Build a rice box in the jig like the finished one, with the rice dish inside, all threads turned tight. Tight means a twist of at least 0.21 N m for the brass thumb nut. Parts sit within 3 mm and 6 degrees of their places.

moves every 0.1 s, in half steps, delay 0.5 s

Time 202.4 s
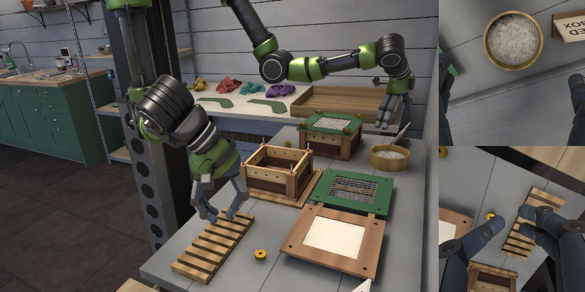C524 R491592377500600501400500507014t500484645i512515646m488515646e447566455 L634600495500600500584500554126t500575645i512426647m488426647e544554529

L499538502
hold
hold
hold
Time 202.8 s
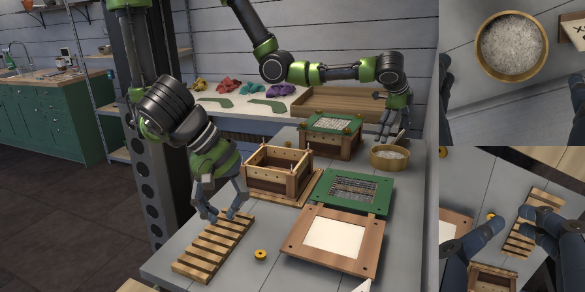C524 R491592377500600501400500507014t500484645i512515646m488515646e447566455 L634613495500600500584500554126t500575645i512426647m488426647e544554529

hold
L498514503
L497532505500502500500
L496548507
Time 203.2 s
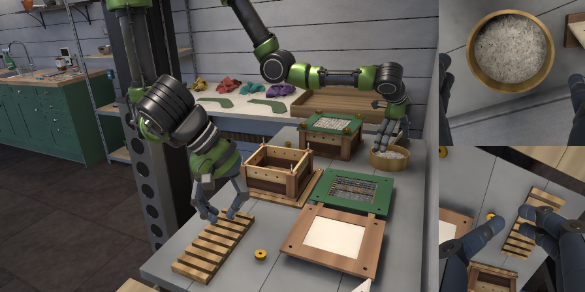C524 R491592377500600501400500507014t500484645i512515646m488515646e447566455 L634620496500600500584500554126t500575645i512426647m488426647e545554529

L496554507
L496550507
L497542505
L496526502
hold
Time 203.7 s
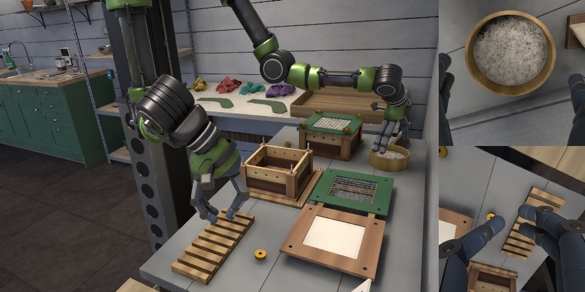C524 R491592377500600501400500507014t500484645i512515646m488515646e447566455 L634623496500600500584500554126t500575645i512426647m488426647e545554529

hold
hold
Lt500495500i500504500m500504500
L499498502t500494500i500510500m500510500
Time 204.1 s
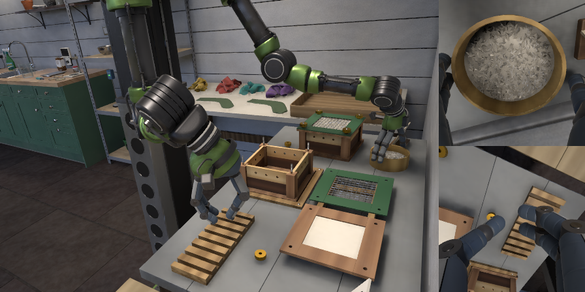C524 R491592377500600501400500507014t500484645i512515646m488515646e447566455 L634631497500600500585500553126t500575645i512426647m488426647e546553528

Li500504500m500506500
Lt500495500i500504499m500504499
Lt500494502i500503501m500503501
Lt500480504i500515503m500515503
L499494502t500467504i500525504m500526504
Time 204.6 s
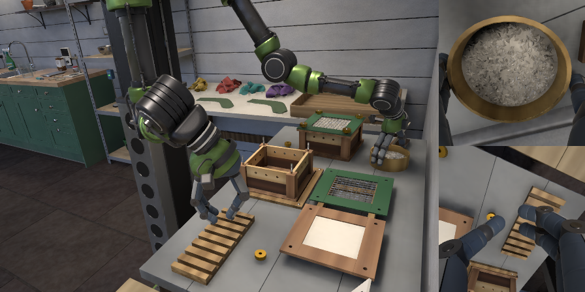C524 R491592377500600501400500507014t500484645i512515646m488515646e447566455 L634632497500600500585500553126t500573645i512429647m488428647e546553528

L499474502t500467503i500527504m500527504
L499448502t500468502i500528503m500528503
L499416502t500471502
L496392502t500472502i500527503m500527503
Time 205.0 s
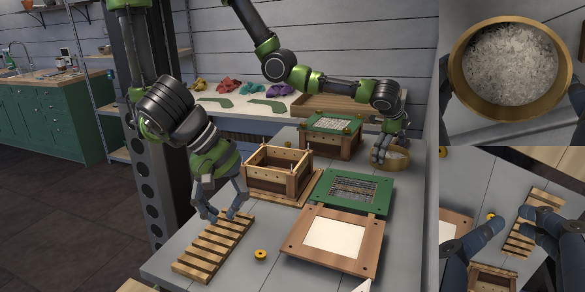C524 R491592377500600501400500507014t500484645i512515646m488515646e447566455 L634632497500600500585500553115t500566646i512434647m488434647e546553528

L491378499t500474502i500526503m500526503
L482376499500502500500t500475502i500525503m500525503
L461384495500504500500t500476502i500524503m500524503
L439394493500506500500t500477503i500523503m500523503
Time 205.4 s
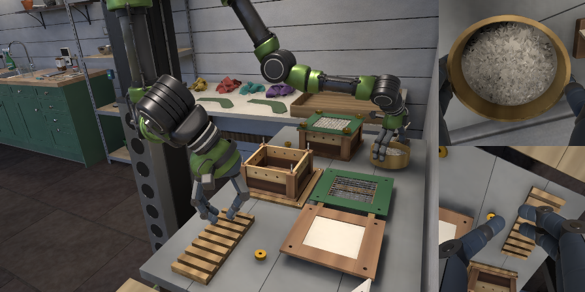C524 R491592377500600501400500507014t500484645i512515646m488515646e447566455 L634625497500600500585500553112t500563647i512434647m488434647e544554529

L415416490500508500500t500479503i500522503m500522503
L397438489501510503500t500480503i500520503m500520503
L384462486501512503500t500481503
L378478485502512501500i500519503m500519503
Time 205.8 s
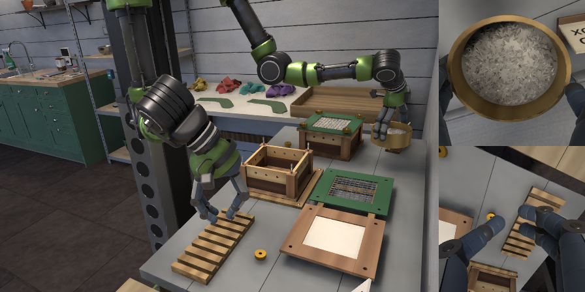C524 R491592377500600501400500507014t500484645i512515646m488515646e447566455 L631605496501600500585500553112t500564646i512434647m488434647e541556530

L374488485500512500500
L374492485500512500500
L374494485499512502500
L376494486501512503500
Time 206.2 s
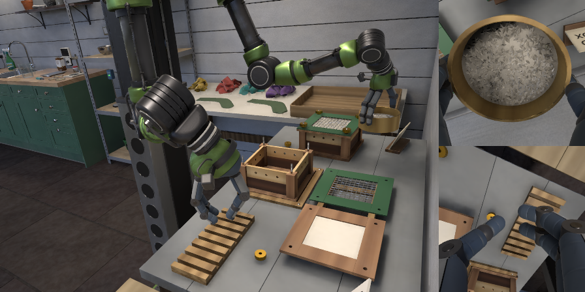C524 R491592377500600501400500507014t500484645i512515646m488515646e447566455 L616593494500600500588500548113t500564646i512434647m488434647e531560533

L376494486501512503500
L376494486499512502500
L376494486499512502500
L376492486500512500500
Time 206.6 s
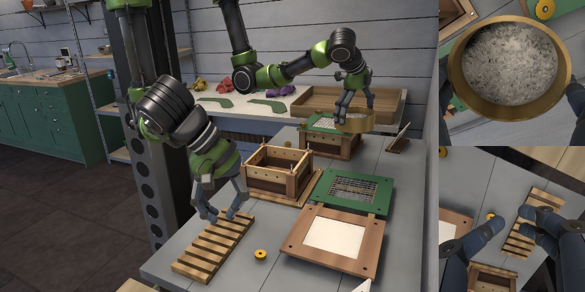C524 R491592377500600501400500507014t500484645i512515646m488515646e447566455 L594591491501600500591499542113t500564646i512434647m488434647e518564540

L376492486500512500500
L376494486501512503500
L376496486501512503500
L380500486499512502500
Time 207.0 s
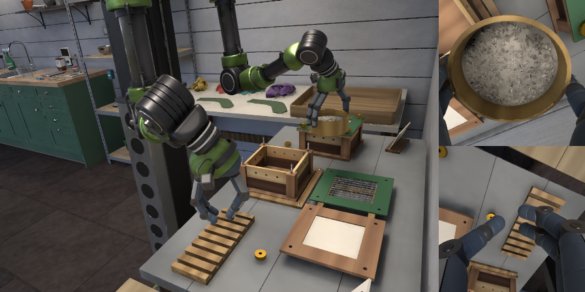C524 R491592377500600501400500507014t500484645i512515646m488515646e447566455 L576591489501600500593500536113t500564646i512434647m488434647e510565545

L396514486499510502500
L416530492499508502500
L445546495
L468552499501504503500
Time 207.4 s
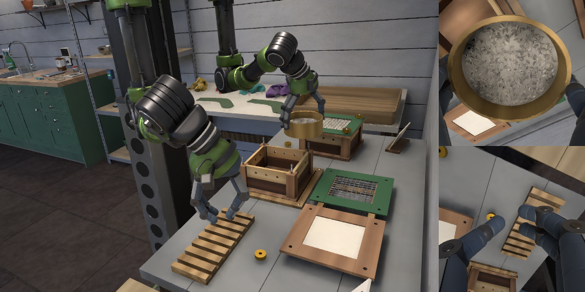C524 R491592377500600501400500507014t500484645i512515646m488515646e447566455 L552589486501600500596499528113t500564646i512434647m488434647e504566555

L485540498
hold
hold
hold
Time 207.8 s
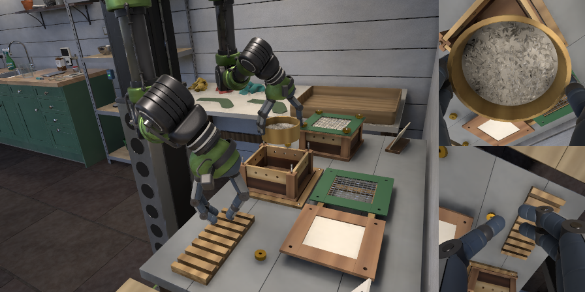C524 R491592377500600501400500507014t500484645i512515646m488515646e447566454 L537594484501600500597499523113t500564646i512434647m488434647e503565561

hold
L499520502
L501542498
L501564498
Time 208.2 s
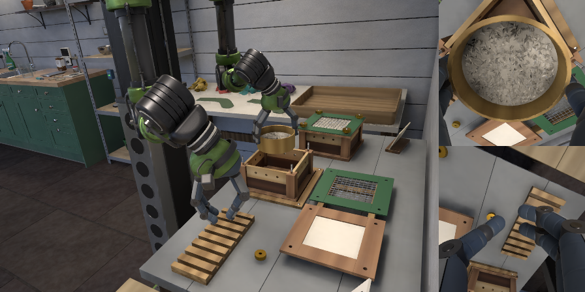C524 R491592377500600501400500507014t500484645i512515646m488515646e447566454 L535599484499600500597500522113t500564646i512434647m488434647e503565562

L501572498
L499576502
L499576502498500499500
L498576503
L499574502
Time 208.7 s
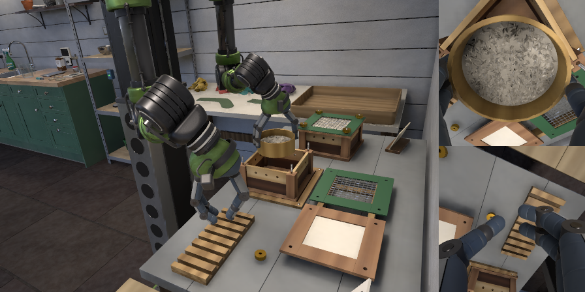C524 R491592377500600501400500507014t500484645i512515646m488515646e447566454 L535605483499600501597500522113t500564646i512434647m488434647e503565563

L499566502
L499554502
L499534502
hold
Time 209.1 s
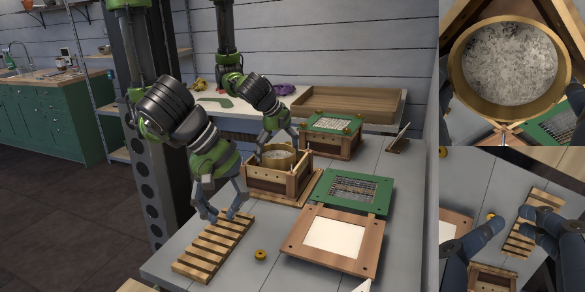C524 R491592377500600501400500507014t500484645i512515646m488515646e447566454 L536618483500600500597500522113t500564646i512434647m488434647e503565564

hold
hold
L499500502t500486502i500515502m500515502
Lt500495501i500505501m500505501
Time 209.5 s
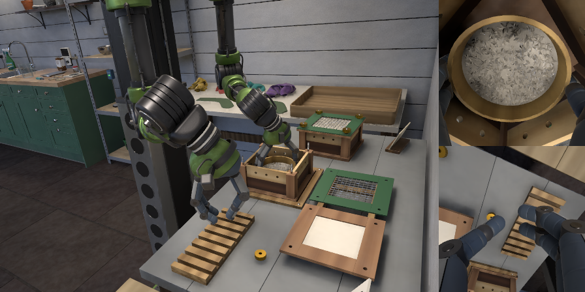C524 R491592377500600501400500507014t500484645i512515646m488515646e447566454 L536629483500600500597500522113t500564646i512434647m488434647e503565564

L499500502t500501500i500499500m500499500
Lt500502500i500498500m500498500
Lt500503501i500497501m500497501
Lt500503501i500496501m500496501
Lt500508500i500495500m500495500
hold
Lt500504499
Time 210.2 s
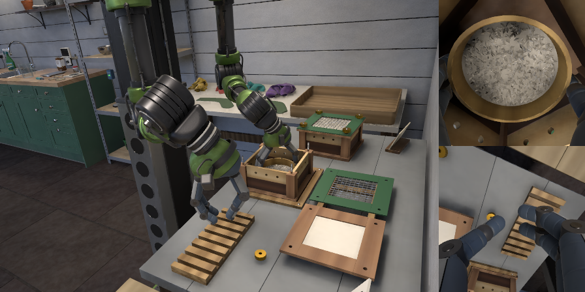C524 R491592377500600501400500507014t500484645i512515646m488515646e447566454 L536629483500600500597500522119t500568646i512431647m488432647e503565564

hold
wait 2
L499494502m500499500
L499476502
L498452503
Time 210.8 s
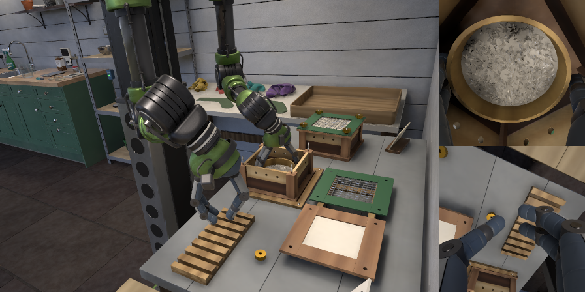C524 R491592377500600501400500507014t500484645i512515646m488515646e447566454 L536629483500600500597500522126t500575645i512426647m488427647e503565564

L498428503
L498412503
L499398502
L499394502
L499402502
L498420503
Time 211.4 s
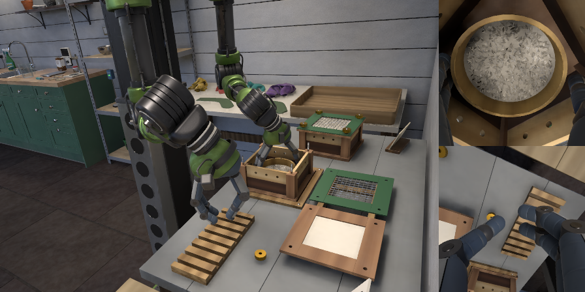C524 R491592377500600501400500507014t500484645i512515646m488515646e447566454 L536626483500600500597500522126t500575645i512426647m488426647e503565564

L498448503
hold
hold
hold
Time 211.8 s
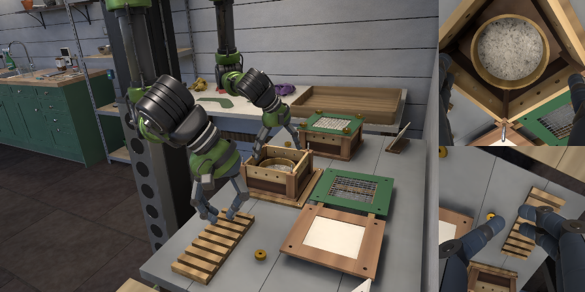C524 R491592377500600501400500507014t500484645i512515646m488515646e447566454 L536607483500600500597500522126t500575645i512426647m488426647e503565563

hold
hold
R517510506499488497500t500495500i500504500m500505500 L502494485490492501500t500495500i500504500m500504500
R541522509500474493500t500487500i500513500m500513500 L506488464479484504500t500488500i500512500m500512500
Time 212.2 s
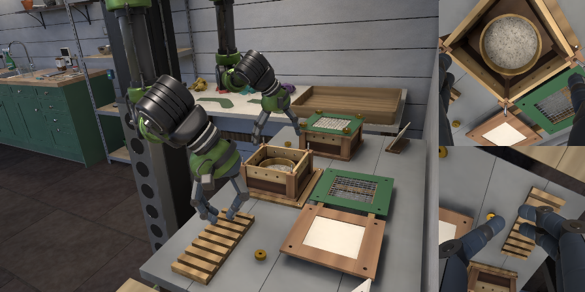C524 R491592377500600501400500507014t500484645i512515646m488515646e447566454 L535599483500600500597500522126t500575645i512426647m488426647e503565562

R574538512500456488500t500481500i500519500m500519500 L511480439463470508500t500488500
R600550516502442485500 L515474420451462512500t500489500i500510499m500510499
R618560517503430483500m500510500 L521470407444454515500t500489500i500510499m500510499
R626566520506424483500i500504500 L525468401442448519500t500488500i500511500m500510500
R629568519507422481500 L528466400443444521500t500489500i500512500m500511500
R630568520510422480500 L529468405445442525500t500489500i500512500m500512500
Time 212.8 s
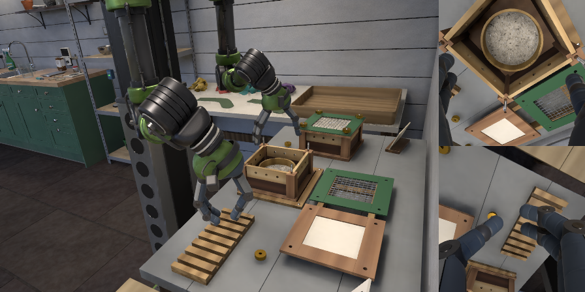C524 R495594378502600501400502498029t500476646i512522646m488522646e448565453 L536598480499600493596503528116t500567646i512435647m488434648e504565560

R626566520511426481500 L531468409447442529500t500489500i500512500m500511500
R621560517512430484500 L533472415451440531500t500489500i500512500m500512500
R598548515512442488500 L536478421454440533500t500497500i500502500m500502500
R574534512510456492500 L538484425458438535500t500486498i500511499m500511499
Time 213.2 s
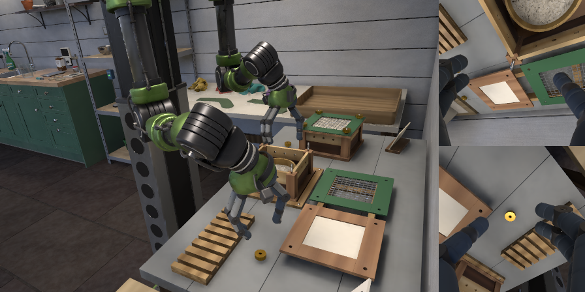C524 R515605380510599506410511459053t500464646i512535646m488534646e455564443 L539593463496592461584524548090t500553646i512447647m488446647e505566554

R543520510505474496500 L539492432462438540500t500496500i500504500m500505500
L537498438467436543500
L537506447470436545500
L538514453475434546500
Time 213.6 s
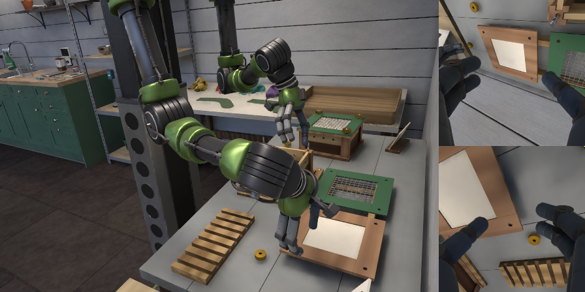C524 R534615383514598516433521429054t500464646i512535646m488535646e465560432 L544588448499578437562550561066t500542646i512459647m488458647e506566549

L538522457480434549500
L537528462483436551500
R499498502 L536536468488436551500
L532542475490436552500
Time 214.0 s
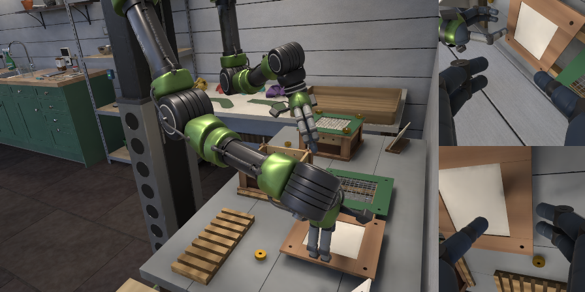C524 R544620384513596523449527418054t500464646i512535646m488535646e474554423 L552586434511561422519576562053t500535646i512465647m488465647e510565541

L529544480494436552500
L524548487496436553500
L521548489500436554500
L516552493503436553500
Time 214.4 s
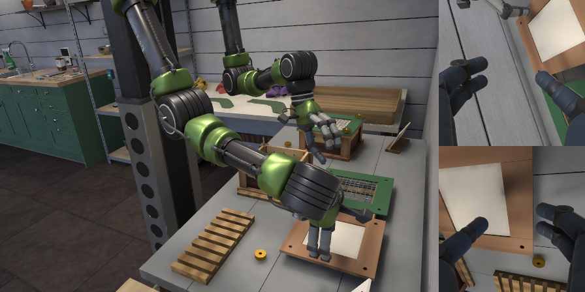C524 R544620384514596523449527418054t500464646i512535646m488535646e474554423 L559590426525557422473582551054t500536646i512465647m488465647e513564535

L512552496505438554500
L510552499505438554500
L504548500506438555500
L502546501509438555500
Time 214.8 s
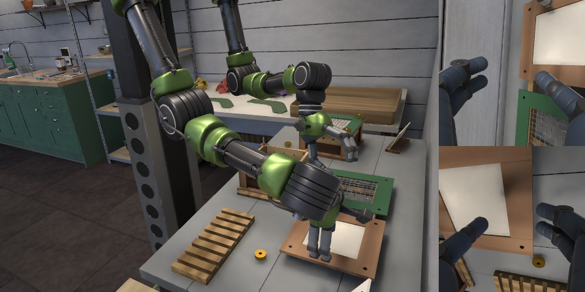C524 R544620384514596523449526418054t500464646i512535646m488535646e474555423 L564599422534564431433568530054t500536646i512465647m488465647e517563530

L499542502511438556500
L498538503511438556500
L496532502511440556500
L496528500511440556500
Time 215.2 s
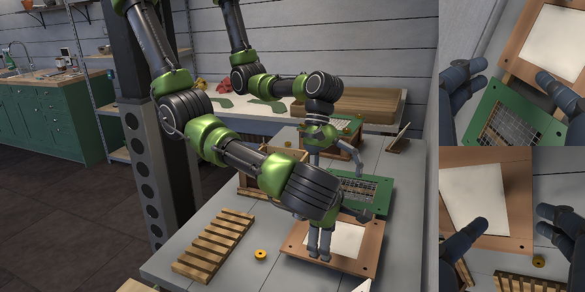C524 R544620384514596523449527418054t500464646i512535646m488535646e474555423 L566608421534577446409542502054t500536646i512465647m488465647e520561525

L497520498511440556500
L497514493509438555500
L500506493508440552500
L502500489508444549500
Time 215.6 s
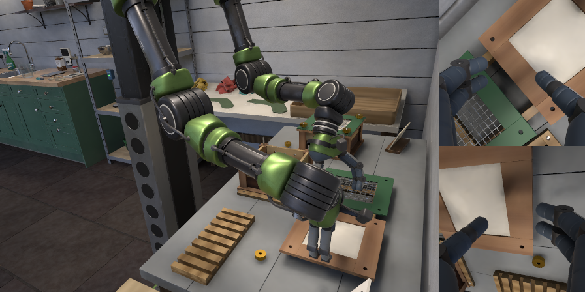C524 R544620384514596523449527418054t500464646i512535646m488535646e474555423 L566616421524590463406512469054t500536646i512465647m488465647e524559521

L505496491506454541500
L504494493505466531500
L502494497503480518500
hold
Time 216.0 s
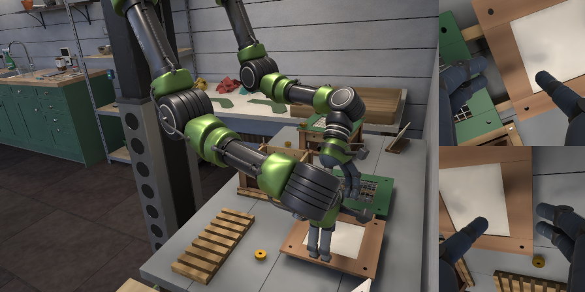C524 R544620384514596523449527418054t500464646i512535646m488535646e474555423 L565619421507596473420489441054t500536646i512465647m488465647e527557518

hold
hold
hold
hold
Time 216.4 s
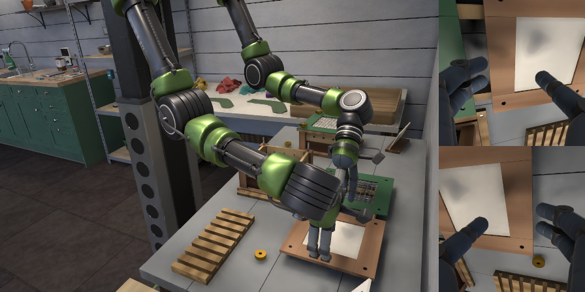C524 R544620384514596523449527418054t500464646i512535646m488535646e474555423 L565620419488597477447474419054t500536646i512465647m488465647e531554515

L500498504
R500498504
hold
L501498503
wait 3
R500518504 L499520506499498502500
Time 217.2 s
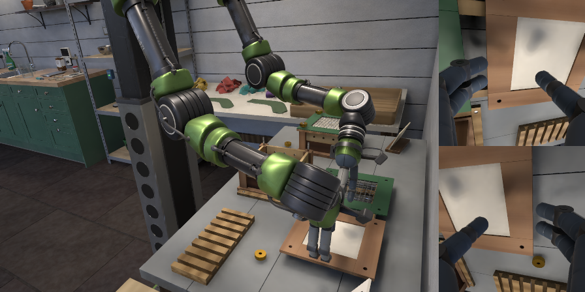C524 R544620384514596523449527418054t500464646i512535646m488535646e474555424 L565619419487596477449474418054t500536646i512465647m488465647e532554515

R500538507501500498500 L498542508
R500552507 L498556508
R500550507 L498552503500498500500
R500534507 L496536500
R503516511 L495518497
R504502512 L492504493
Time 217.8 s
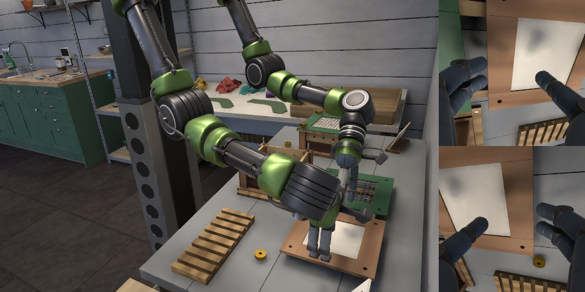C524 R544621384514596523449527418054t500464646i512535646m488535646e474554423 L565621419486596477450473418054t500536646i512465647m488465647e532554515

R505498515 L492498493
R505498515 L491498492
R507498516 L494498491
Rm500497500 L494498494m500503500
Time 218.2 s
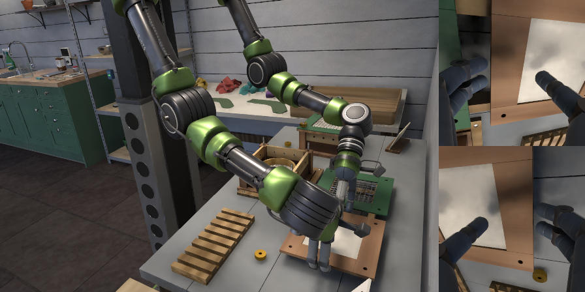C524 R545629385514596523450527418054t500464646i512535646m488535646e476553422 L565629419486596477451473417054t500536646i512465647m488465647e533553513

Ri500495500 L496498495i500504500
Ri500493500m500493500 Li500506500m500506500
Ri500492500m500492500 Li500507499m500507499
Ri500491500m500491500 Li500508499m500508499
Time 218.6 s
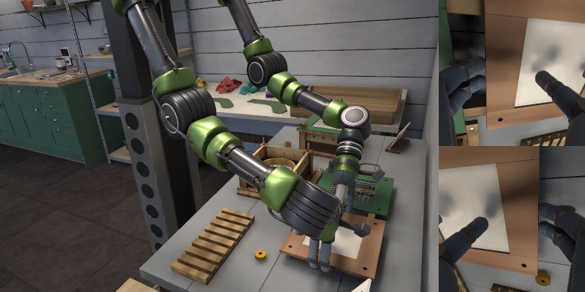C524 R546629387514596523449527418057t500464646i512538647m488538646e476554423 L564629417486596477451473417057t500536646i512462647m488462647e533552512

Ri500490500m500490500 Li500509499m500509499
R500488507i500489499m500489500 L496486500i500509499m500510499
R500466507i500489499m500488499 L496464500i500510499m500511499
R500436512i500488499m500487499 L495434501i500511499
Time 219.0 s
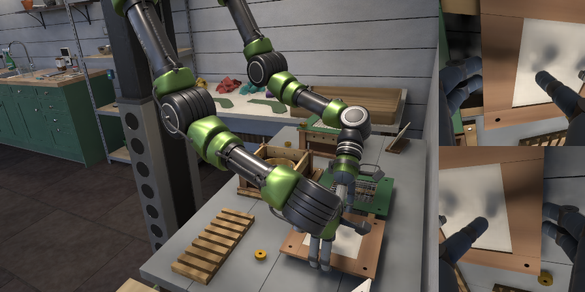C524 R546629387514596523449527418059t500464646i512540647m488540647e476554423 L564629417487597478451474417058t500536646i512461647m488461647e533552511

R499406518i500488499 L493404508i500512499m500512499
R495388532i500487498m500487498 L490386520m500513498
R491382546m500486498 L485380536i500513499m500514498
R486390566i500487498m500486498 L480388556i500514499m500514498
R482402585i500487498m500486498 L474400573m500515498
R477420603i500486498m500486498 L471418590i500514498
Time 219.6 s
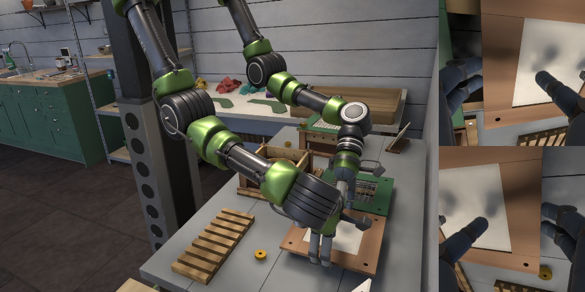C524 R546625387514596523449527418058t500464646i512539647m488539647e474555425 L564625417487597478451474417058t500536646i512461647m488461647e532553513

R475438616m500485498 L467438604i500514498m500515498
R473458626 L465456612
R471474632i500485498m500485498 L462474617499502502500i500515498m500516498
R470486634m500484498 L463484620
